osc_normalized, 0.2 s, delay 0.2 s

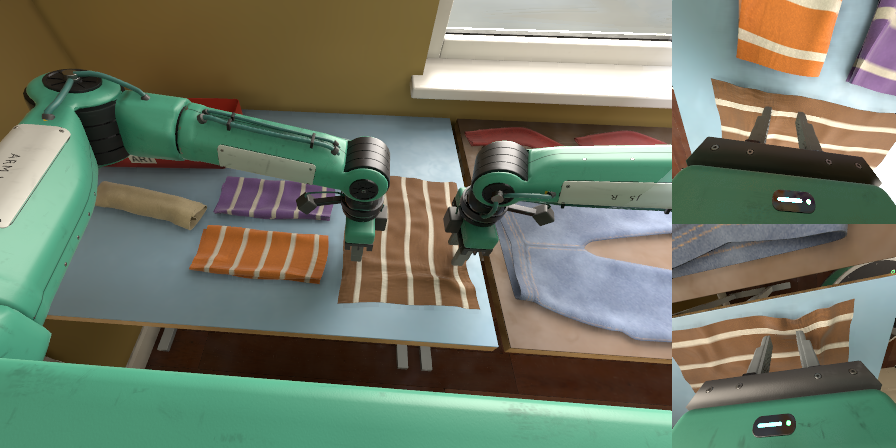R 472 -205 31, 0 0 -100, -100 0 0, 36. L 468 -12 30, 0 1 -100, 100 0 0, 36. Base. Head 4 54. Camera 128 4 573, 58 4 -81, 7 -100 0

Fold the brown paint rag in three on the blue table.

[0.002, 0.001, -0.033, 0.000, 0.000, 0.000, 0.35, -0.004, 0.003, -0.032, 0.000, 0.000, 0.000, 0.34, 0.000, 0.000, 0.000, 0.000, 0.000]
